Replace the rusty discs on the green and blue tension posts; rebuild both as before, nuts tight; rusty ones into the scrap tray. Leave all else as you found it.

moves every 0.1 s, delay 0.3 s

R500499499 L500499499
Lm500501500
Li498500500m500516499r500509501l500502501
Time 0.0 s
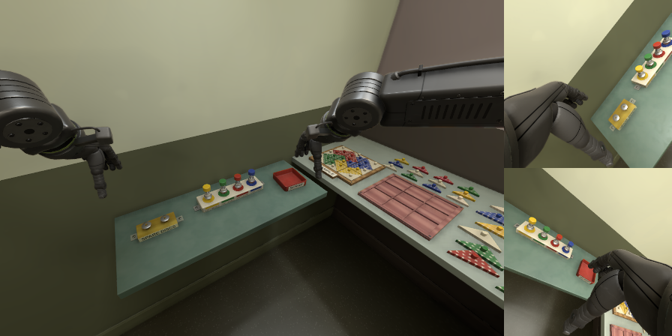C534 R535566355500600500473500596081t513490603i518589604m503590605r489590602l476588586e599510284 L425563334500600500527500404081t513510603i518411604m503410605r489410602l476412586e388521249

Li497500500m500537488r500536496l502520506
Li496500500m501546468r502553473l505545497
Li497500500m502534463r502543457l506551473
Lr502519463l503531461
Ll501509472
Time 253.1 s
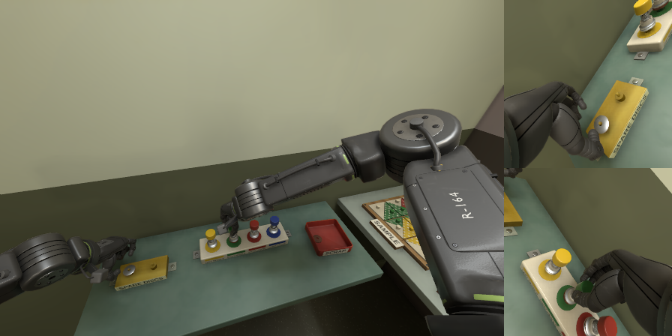C534 R486616345502600499435502576017t519525604i520553604m505556606r492534548l482534544e567537320 L418624322500600500486500401023t513486590i514436592m505463562r492466555l482467550e375562238

R501499502500451502500
R502499501499445502500
R502498499498438502500t496511497i499494499m500494498r500501499
R501498497498440502500t502507498m500497499
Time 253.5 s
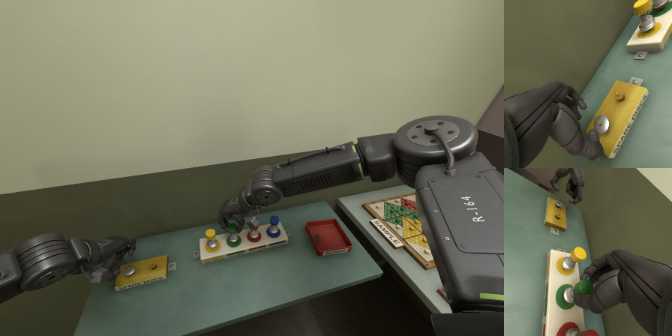C534 R486616346502600500404502529021t514521604i520555605m505555605r492535547l482535543e573541319 L418624323500600500486500401023t513486590i514436592m505463562r492466555l482467550e375562238

R501497495498451502500t504506499i498490498m500497499e471520507
R502496494499465502500t504507498i498488496m500497498e475507506
R503496494499476501500m501498499
R504496495500485500500t504508498
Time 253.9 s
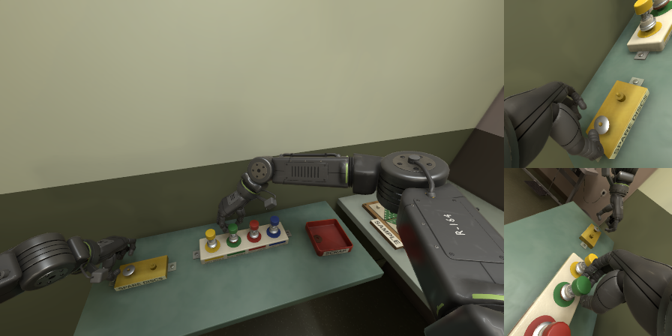C534 R486616346502600501406502467016t507526603i520558606m505552605r492536547l482535543e571557321 L418624322500600500486500401023t513486590i514436592m505463562r492466555l482467550e375562237

Ri499490497
Rt505510498
hold
Rt507512497i499489497m500494498
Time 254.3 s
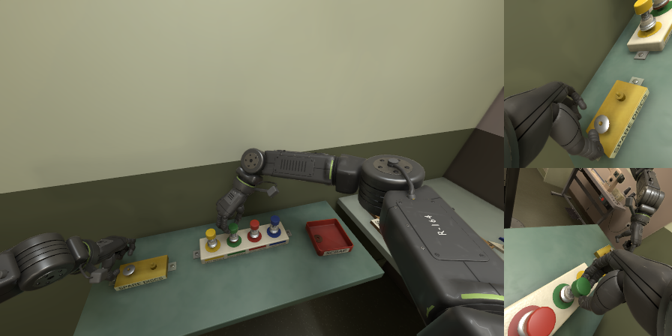C534 R486615346499600500421500438018t508524603i519556605m505552605r492536547l482535543e564558322 L418624322500600500486500401023t513486590i514436592m505463562r492466555l482467550e375561237

hold
hold
R503502499
R503503499t506509498i499492498m500495499
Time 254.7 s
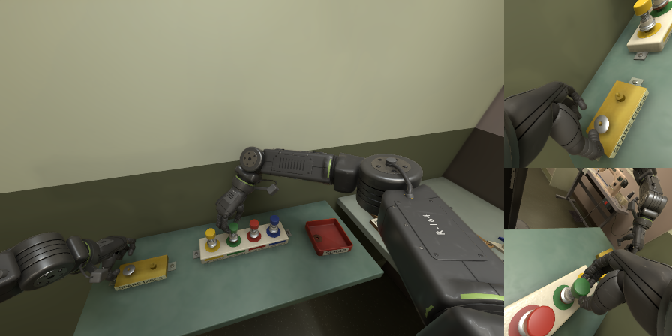C534 R486614346499600500423500436018t507524603i520556605m505553605r492536547l482535543e564558323 L418624322500600500486500401023t513486590i514436592m505463562r492466555l482467550e375561238

Rt502503500i500497500m500498500
R503503498500500499500t500499500i500501500m500501500
Rt500499500m500502500
Rt501498500i500502500m500503500
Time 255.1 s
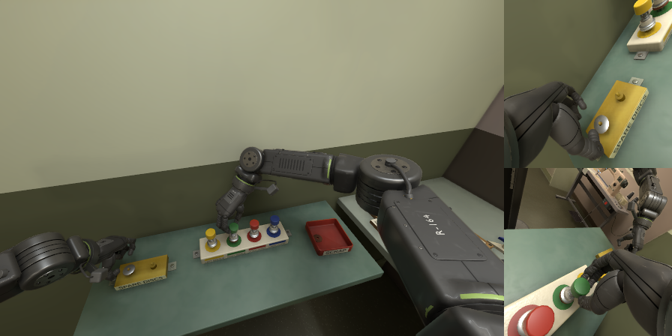C534 R486615346499600500423500436018t508524603i520556605m505552605r492536547l482535543e563558323 L418624322500600500486500401023t513486590i514436592m505463562r492466555l482467550e375561238

Rt501498500i500502500m500503500
Rt501494500i500505500m500507500r500499501l500499501
Rt503495501m500508500r500497503
Rt503497501m500506500r500499505l500498504
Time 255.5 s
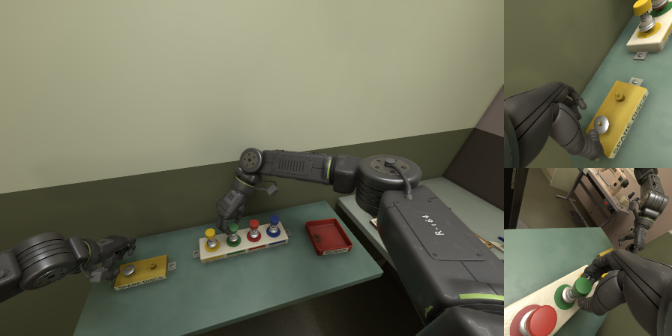C534 R486615346500600500424500435022t507522604i520558606m505555605r492536547l482535543e563559323 L418624322500600500486500401023t513486590i514436592m505463562r492466555l482467550e374561238

Rt503499501m500502500r500500504
Rt502500500r500500502
Rr500501503l501500501
Rl501500501
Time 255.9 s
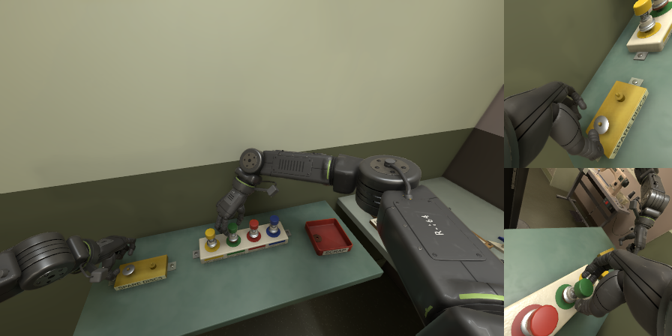C534 R486616346500600500424500436034t510516604i520563606m505563605r492534550l482534544e563559323 L418624322500600500486500401023t513486590i514436592m505463562r492466555l482467550e374561238

Rr500500503l500500501
Rl500500501
Rl500500501
Rl500500501
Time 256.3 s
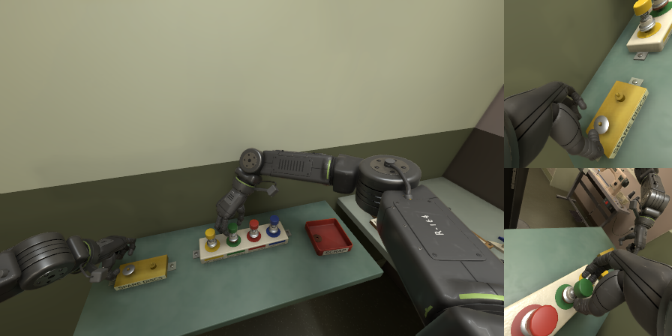C534 R486616346500600500423500436034t512517604i520563606m505563605r492535554l482533547e563559323 L418624322500600500486500401023t513486590i514436592m505463562r492466555l482467550e374561238

Rl500500501
Rl500500502
Rt501505500i499494500m500495500
hold
Ri500494500m500495500
Rt500504500i500494500m500495500
Rt500499500i500499499m500495500
Rm500495500
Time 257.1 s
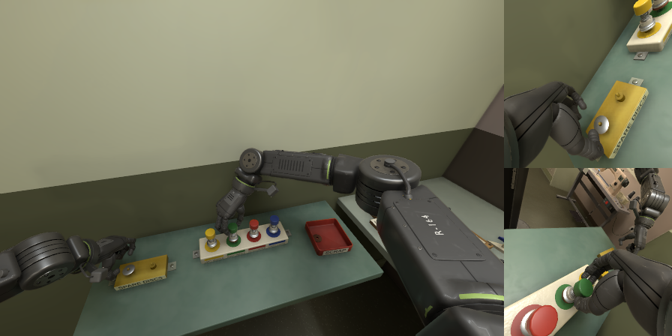C534 R486616346500600500423500436027t512520604i520559606m505559605r492534555l482533550e563559323 L418624322500600500486500401023t513486590i514436592m505463562r492466555l482467550e374561238

Rt501505499i499495499m500499499
Rt501511498i499492499m500497498r500500498l501500498
Rm500496498
Rr500500497
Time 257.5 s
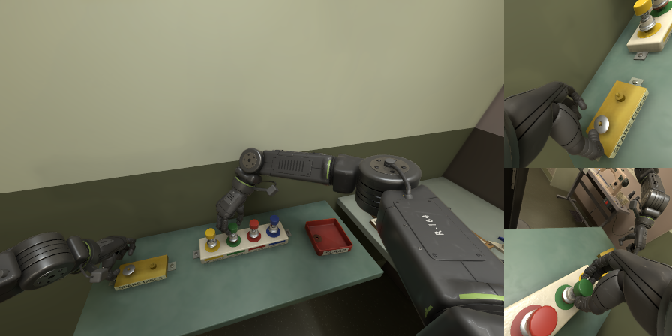C534 R486615346500600500423500436024t512519605i520557605m505555606r492534555l482533550e563559323 L418624322500600500486500401023t513486590i514436592m505463562r492466555l482467550e374562238

R501499500l501500498
R501498500i499493498r500500498
R501497500r500500498l500500498
R501496500
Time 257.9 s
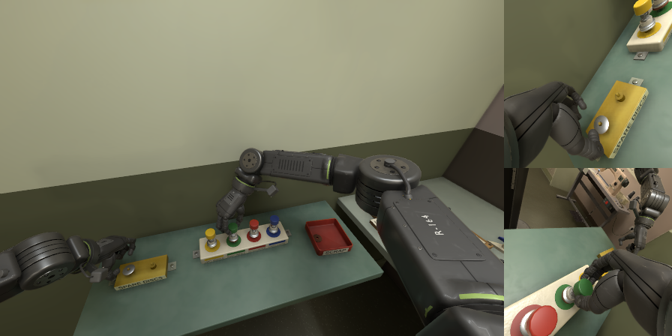C534 R486615346500600500423500436022t512521604i520556606m506555605r492534553l483533548e563559323 L418624322500600500486500401023t513486590i514436592m505463562r492466555l482467550e374562238

R501496499t501511497i499492498m499495498r500500498l500500498
Rt501513497i499491498m499494498r500500498
Rr500500498l500501498
R501499499m500495498r500501498
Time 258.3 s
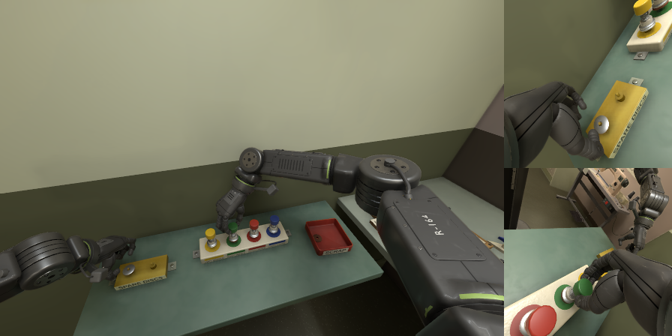C534 R486615346500600500423500436022t512521604i520556606m506555605r492534551l482533546e563558323 L418624323500600500486500401023t513486590i514436592m505463562r492466555l482467550e374561238

hold
hold
R501493499
R501488498500501500500r499501499l500501499
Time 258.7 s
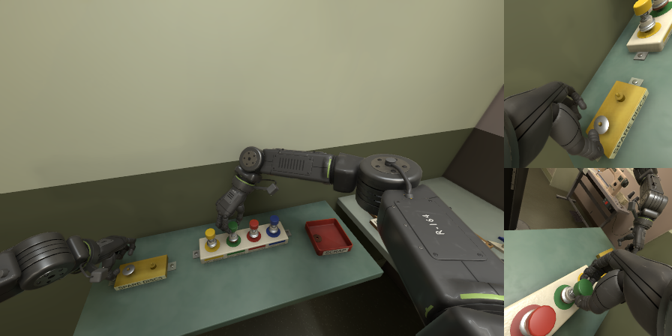C534 R486614346500600500423500436021t512521604i520555606m505555605r492534548l482534544e563558323 L418624322500600500486500401023t513486590i514436592m505463562r492466555l482467550e374561238

R498485492500507500500
R495488485500514500500
R491497475500520500500e517489496
R488507467500522500500
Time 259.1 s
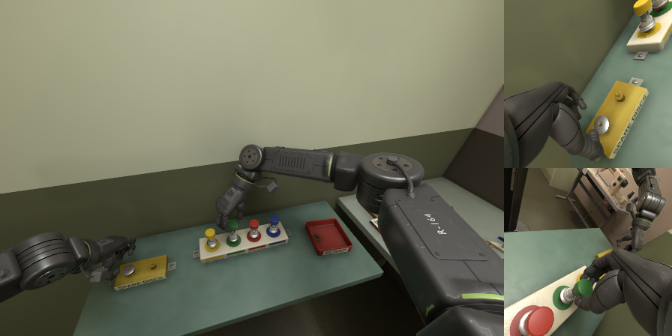C534 R486612345500600500423500436021t512521605i520555606m505555605r492535547l482534543e563557323 L418624322500600500486500401023t513486590i514436592m505463562r492466555l482467550e374561238

R487517462500523501500
R486523460500523501500
R486527461500523501500
R486529463499523501500t502514496i498491497m500496499r500501500e492485501
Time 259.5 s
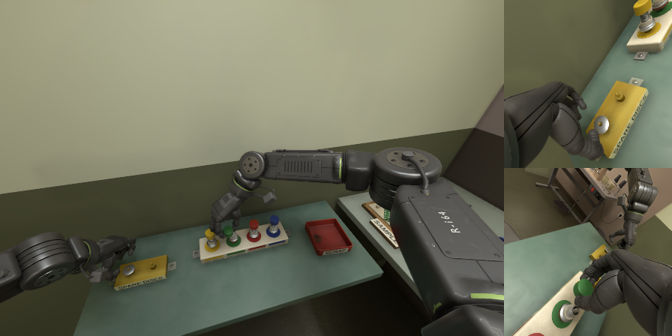C534 R483612338501600501411501454021t512521605i520555606m505555605r491535547l482535543e568554322 L418624322500600500486500401023t513486590i514436592m505463562r492466555l482467550e374562238

R488531467499524501500e482484503
R491531471499523501500e483489503
R494529477499523501500e489508503
R496527483499522501500e496524503
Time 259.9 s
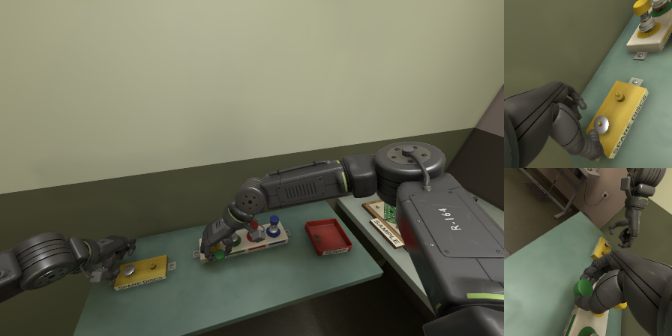C534 R478621326501600501402501479021t512521604i520555606m505555605r491536547l482535543e569551322 L418624323500600500486500401023t513486590i514436592m505463562r492466555l482467550e374561238

R497522491500517501500e500527501 Le500501500
R499517496501512501500e500523500
R500511499
hold
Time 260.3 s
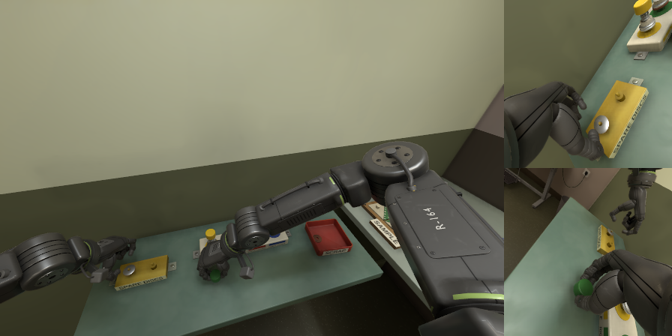C534 R476632319501600499400501504021t512522604i520555606m505555605r491536547l482535543e565553323 L418625323500600500486500401023t513486590i514436592m505463562r492466555l482467550e375562238

hold
hold
hold
hold
